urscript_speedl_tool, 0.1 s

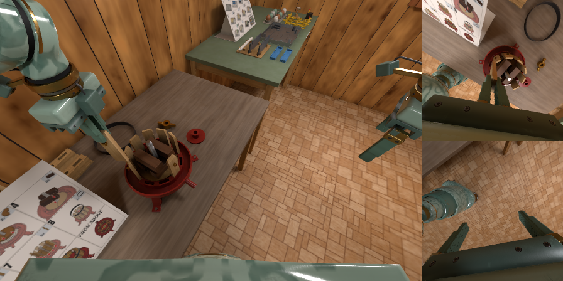R 376 307 234, -1 100 1, 72 0 69, 110. L -245 294 240, 1 100 1, 13 -1 99, 9. Base. Camera 630, 0 80 61, 100 0 0

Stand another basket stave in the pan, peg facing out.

speedl(in_tool([0.000, 0.000, 0.000, 0.00, 0.00, 0.00]), a=5) # right
rq_move(0) # right
speedl(in_tool([-0.093, -0.001, 0.170, 0.02, 0.04, 0.26]), a=5) # left
rq_move(255) # left
set_base([0.000, 0.000, 0.00])
